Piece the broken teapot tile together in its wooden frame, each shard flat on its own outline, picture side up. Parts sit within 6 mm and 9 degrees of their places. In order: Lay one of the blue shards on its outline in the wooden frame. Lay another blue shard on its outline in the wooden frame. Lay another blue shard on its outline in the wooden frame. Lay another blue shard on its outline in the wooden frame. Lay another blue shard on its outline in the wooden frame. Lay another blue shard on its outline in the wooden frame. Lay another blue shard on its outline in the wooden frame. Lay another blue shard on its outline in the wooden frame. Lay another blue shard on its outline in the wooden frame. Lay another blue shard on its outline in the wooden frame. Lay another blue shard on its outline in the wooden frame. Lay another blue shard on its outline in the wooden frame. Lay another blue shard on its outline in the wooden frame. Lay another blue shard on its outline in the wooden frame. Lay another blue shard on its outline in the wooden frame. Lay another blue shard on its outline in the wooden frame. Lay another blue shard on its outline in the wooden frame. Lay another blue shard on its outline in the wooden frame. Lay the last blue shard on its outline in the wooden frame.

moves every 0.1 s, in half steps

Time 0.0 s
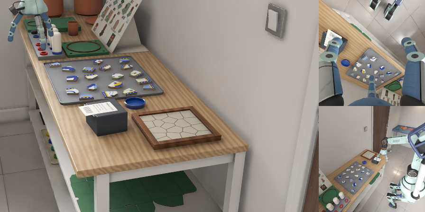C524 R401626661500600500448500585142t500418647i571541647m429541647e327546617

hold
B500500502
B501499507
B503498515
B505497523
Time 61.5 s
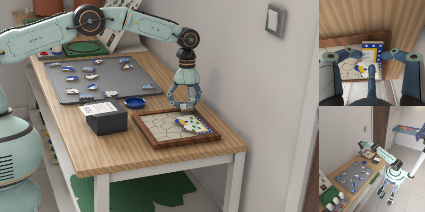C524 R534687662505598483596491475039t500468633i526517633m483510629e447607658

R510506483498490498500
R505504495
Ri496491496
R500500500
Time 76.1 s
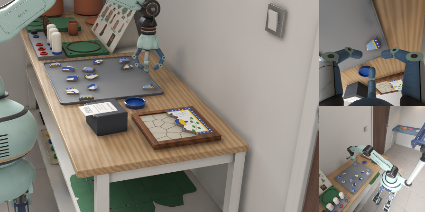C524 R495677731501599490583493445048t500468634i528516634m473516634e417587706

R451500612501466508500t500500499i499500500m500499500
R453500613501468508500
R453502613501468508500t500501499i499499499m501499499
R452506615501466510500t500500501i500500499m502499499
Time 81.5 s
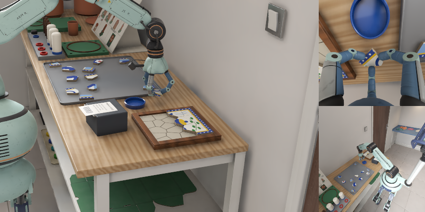C524 R506687689504600496533502594035t500475632i522512632m477513633e425586687

R544500385498456498500
R542498385499456496500
R542500383499456496500
R542500383499456496500
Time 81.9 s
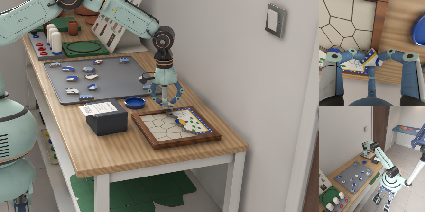C524 R514686666507600498504502600035t500475632i522512632m477513633e430590672

R542500385499456496500
R541500386497456496500
R541502388497458496500
R538502398497462496500
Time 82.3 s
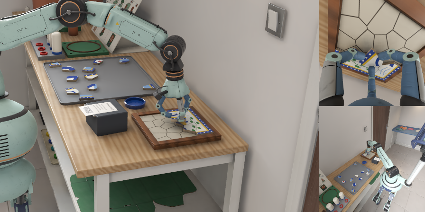C524 R525687637510599500467504594035t500475632i522512632m477513633e436602656

R531504417497470496500t500504498i496499499
R522506440496478497500
R515506464498486498500
R509504481500492498500
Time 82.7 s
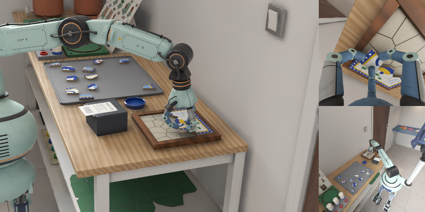C524 R530688623512599500451506587035t500475632i522512633m477513633e439614646

hold
R500500500498500500500
hold
hold
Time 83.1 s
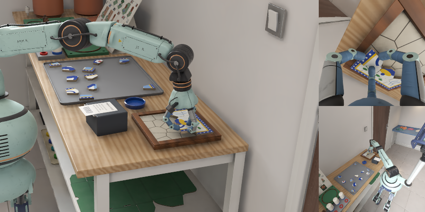C524 R530688623513599500450506586035t500475632i522512633m477513633e439615646

R508506499
R512512500500500502500
R508516501
R502514500
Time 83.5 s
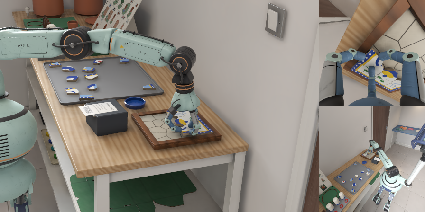C524 R532690623512599500449506586035t500475632i522512633m477513633e440623645

R500510500
R500506500
hold
R500500500
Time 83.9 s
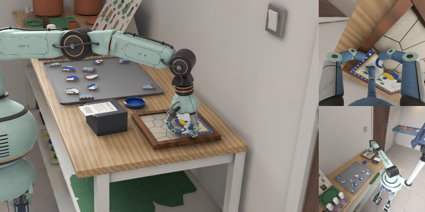C524 R532692623512599500449506586035t500475632i522512633m477513633e440623645

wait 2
Rt500503499i497499499m505497498
R500498500t500501499i499500499m502499499
R500496500t500499500i501501500m499501500
R500492500t500496500i503502500m497502500
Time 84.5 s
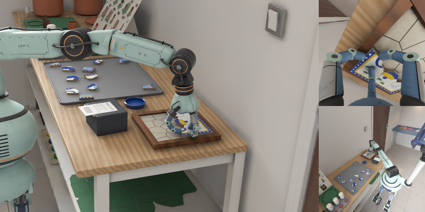C524 R532691623512599500450506586036t500475632i522513633m477513633e440623645

R500488500
R498486502i503501500m498501500
R490486511
R481488524500502500500
